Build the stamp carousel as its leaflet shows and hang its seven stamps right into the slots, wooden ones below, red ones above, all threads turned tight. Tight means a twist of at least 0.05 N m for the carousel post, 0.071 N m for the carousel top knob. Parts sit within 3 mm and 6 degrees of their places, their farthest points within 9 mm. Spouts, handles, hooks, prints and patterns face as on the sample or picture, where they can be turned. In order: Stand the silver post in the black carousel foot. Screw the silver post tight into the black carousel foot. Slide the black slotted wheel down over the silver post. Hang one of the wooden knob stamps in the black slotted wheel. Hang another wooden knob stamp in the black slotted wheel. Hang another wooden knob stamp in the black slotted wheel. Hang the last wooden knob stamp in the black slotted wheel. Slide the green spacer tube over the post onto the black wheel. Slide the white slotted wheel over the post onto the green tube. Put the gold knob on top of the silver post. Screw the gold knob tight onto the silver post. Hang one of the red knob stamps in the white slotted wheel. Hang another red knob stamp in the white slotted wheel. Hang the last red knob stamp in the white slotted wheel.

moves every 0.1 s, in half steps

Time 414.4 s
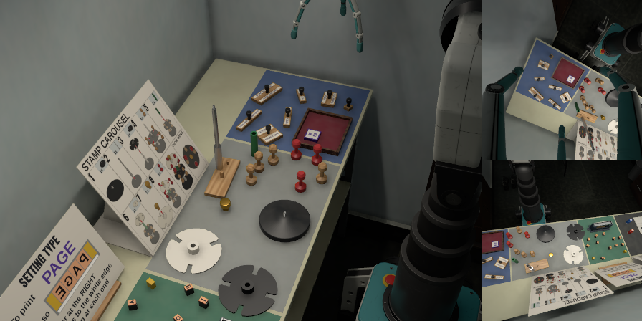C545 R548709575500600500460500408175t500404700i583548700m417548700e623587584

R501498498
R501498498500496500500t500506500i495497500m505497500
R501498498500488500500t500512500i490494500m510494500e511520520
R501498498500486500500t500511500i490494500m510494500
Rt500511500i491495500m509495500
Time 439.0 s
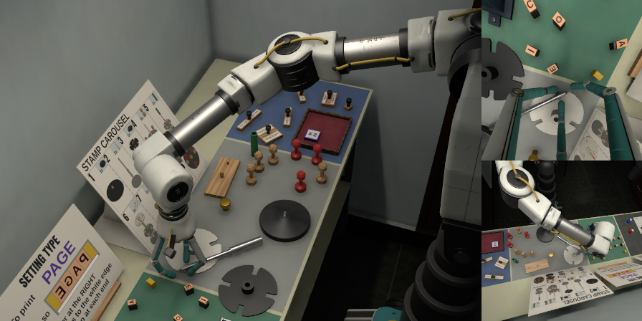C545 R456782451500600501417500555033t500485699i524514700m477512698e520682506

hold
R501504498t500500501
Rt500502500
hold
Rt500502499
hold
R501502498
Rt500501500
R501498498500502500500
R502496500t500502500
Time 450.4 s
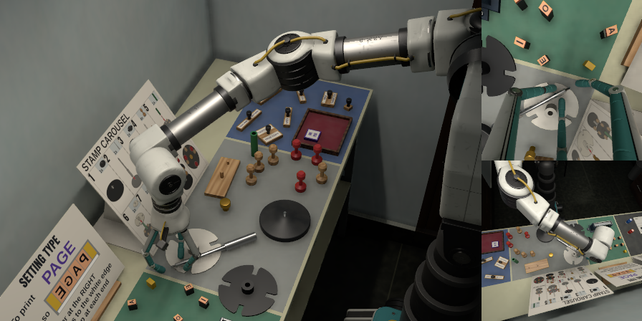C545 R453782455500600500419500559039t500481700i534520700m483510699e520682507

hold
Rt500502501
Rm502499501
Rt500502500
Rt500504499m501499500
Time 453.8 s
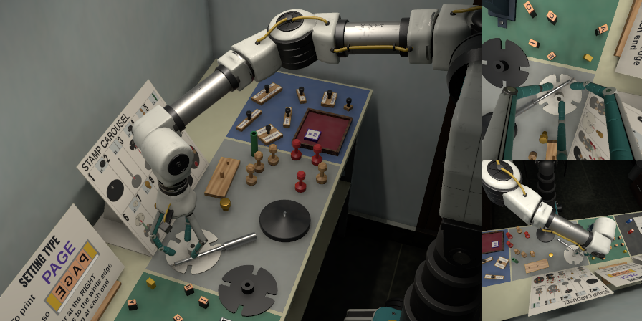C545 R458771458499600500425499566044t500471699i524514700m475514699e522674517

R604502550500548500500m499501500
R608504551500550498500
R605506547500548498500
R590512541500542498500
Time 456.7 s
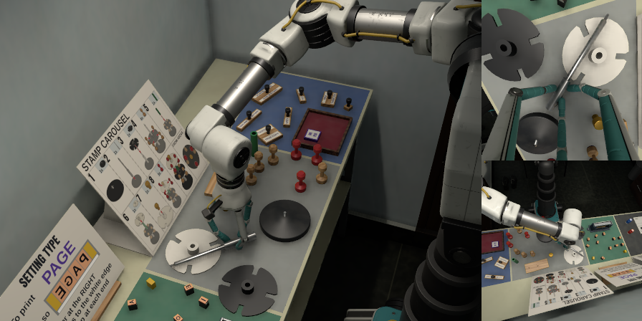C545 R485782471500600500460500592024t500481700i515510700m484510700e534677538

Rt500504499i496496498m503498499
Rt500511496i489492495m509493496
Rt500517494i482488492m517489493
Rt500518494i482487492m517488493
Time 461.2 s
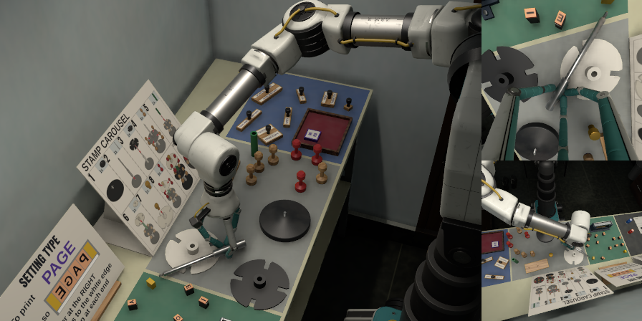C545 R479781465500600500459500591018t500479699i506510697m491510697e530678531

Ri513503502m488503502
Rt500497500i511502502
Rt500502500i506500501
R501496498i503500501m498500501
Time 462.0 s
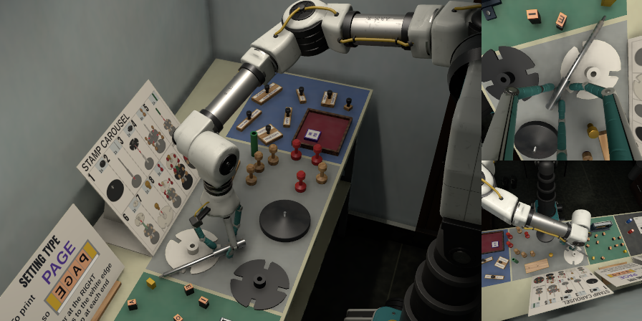C545 R479780465500600500458500591037t500475699i521513700m478513700e529678531

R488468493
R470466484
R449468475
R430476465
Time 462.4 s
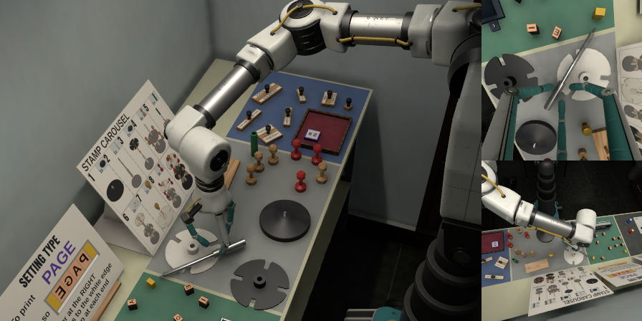C545 R473775463501600500458500591037t500475699i521513700m478513700e528676529

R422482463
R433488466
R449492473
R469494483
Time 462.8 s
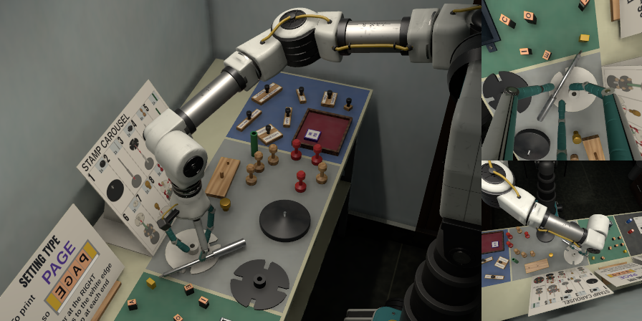C545 R464774458501600500458500591037t500475699i521513700m478513700e523676519

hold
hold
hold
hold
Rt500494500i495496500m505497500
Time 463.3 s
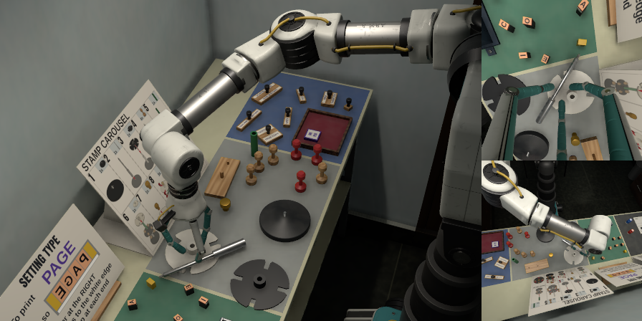C545 R462773457501600500458500591036t500475699i521513700m479512700e522676517

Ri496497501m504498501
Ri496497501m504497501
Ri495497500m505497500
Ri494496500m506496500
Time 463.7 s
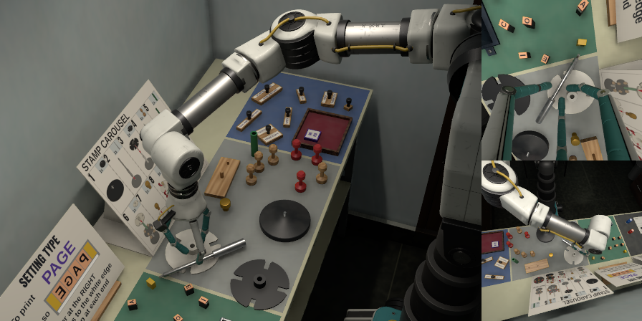C545 R462773457500600500458500591030t500469699i514508700m485508700e522676517

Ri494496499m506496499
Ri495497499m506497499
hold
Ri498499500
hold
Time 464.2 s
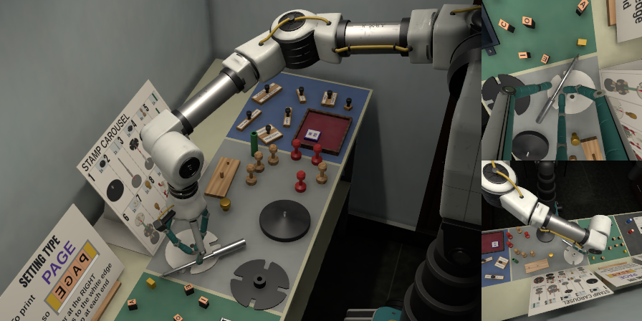C545 R462773457500600500458500591020t500469699i508504700m492505699e522676518

hold
R491498496
R477500491
R453502484
R435504476
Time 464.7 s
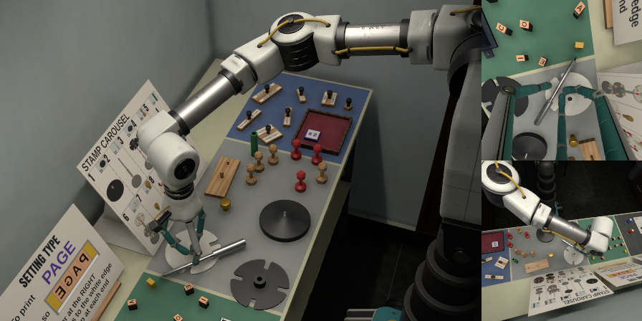C545 R459773456501600500458500591020t500469699i508504700m492505699e521677515

R430506473
R437508476
R455510482
R471508488
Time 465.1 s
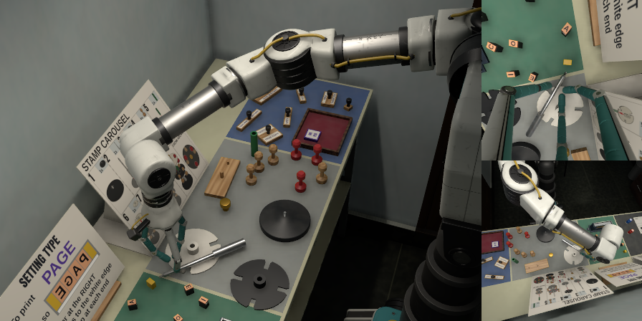C545 R449775453501600500458500591020t500469699i508504700m492505699e518679502

hold
hold
hold
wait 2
R500502498500502502500
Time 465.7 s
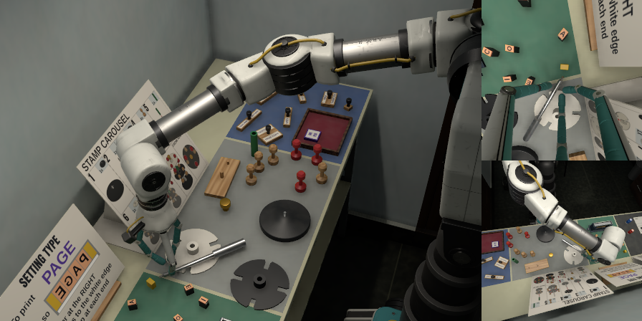C545 R447776452500600500458500591020t500469699i508504700m492505699e518679500

R497506497
R497514497
R497520495
R497524495
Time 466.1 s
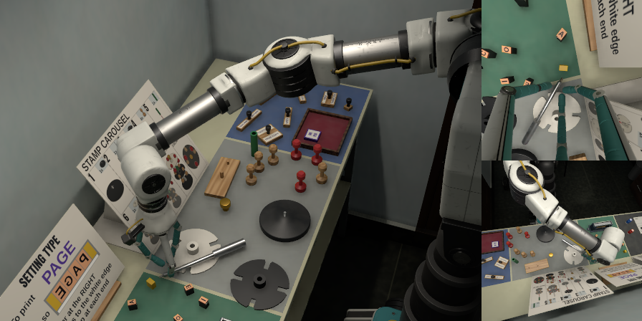C545 R446778452500600500459500591020t500469699i508504700m492505699e518680499

R499524494
R499520494
R501514496
R503510495
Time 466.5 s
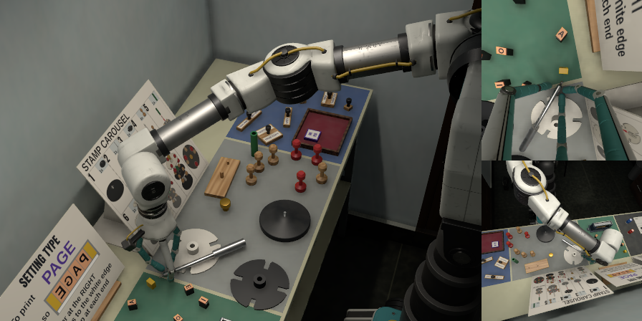C545 R446781451500600500459500591020t500469699i508504700m492505699e518683497

hold
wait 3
Rt500502501
hold
Rt500502501
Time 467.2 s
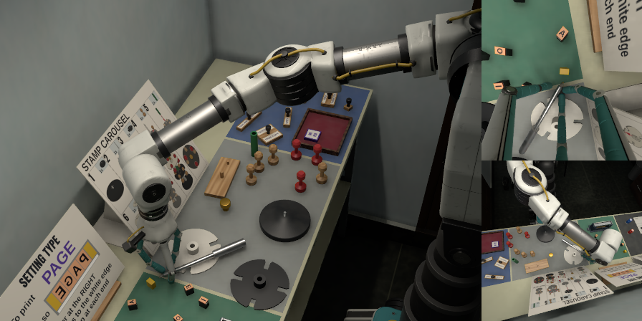C545 R446782451500600500459500591019t500470700i508504700m492505699e518683496

Rt500504501
Rt500504500
Rt500505500
Rt500506500
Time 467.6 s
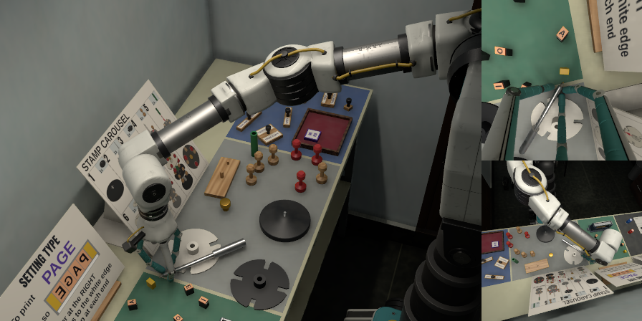C545 R446782451500600500459500591015t500477701i508504700m492505699e518683496

Rt500505500
Rt500506499
Rt500506499
Rt500506499
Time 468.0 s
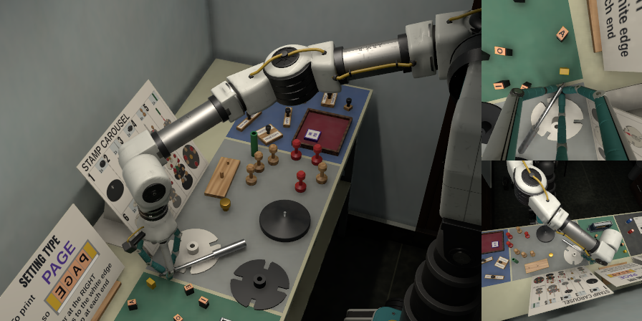C545 R446782451500600500459500591010t500483700i508505700m492505699e518683496

Rt500505499
Rt500506499m500499500
Rt500506499i500497499m501497500
Rt500506499i500495499m501496500
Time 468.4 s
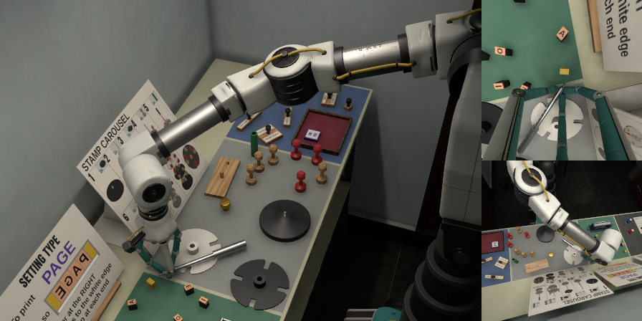C545 R446782451500600500459500591010t500486700i508506700m492506700e518683496

Rt500507498i500494499m501495500
Rt500508498i499493499m501494500
hold
hold
R501496498
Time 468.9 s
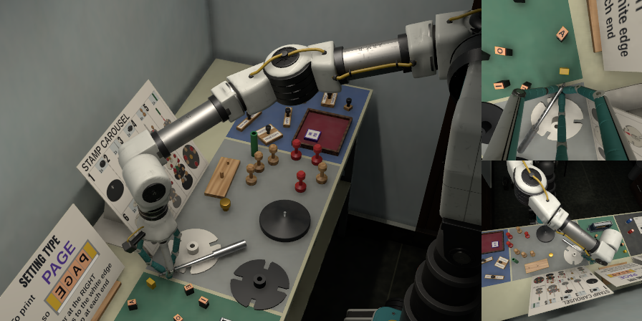C545 R446782451500600500459500591009t500485701i508505700m492504701e518683496

R501494498
R501488498
R502484500
R502478500
